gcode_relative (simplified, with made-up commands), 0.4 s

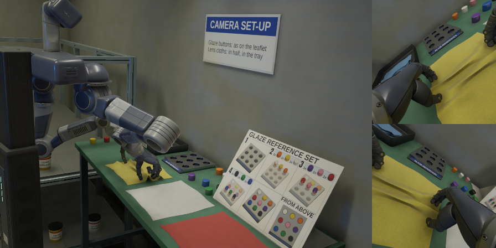R 335 -205 15, 4 7 -100, 97 -26 2, 40, tips 15 19 124, 24 74 125, 6 74 125, -10 40 66, -21 39 59. L 388 -11 17, 3 -9 -100, -96 26 -5, 40, tips 15 -20 125, 24 -74 126, 6 -75 126, -9 -40 66, -21 -39 59. Base. Camera -525 -1304 627, 67 69 -26, 73 -68 6

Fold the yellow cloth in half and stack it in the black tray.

T1 G91 G1 X1.5 Y-0.2 Z2.6 A0.0 B-0.8 C0.1 S41.1
T2 G91 G1 X1.2 Y-0.2 Z2.7 A0.4 B1.0 C0.0 S44.4
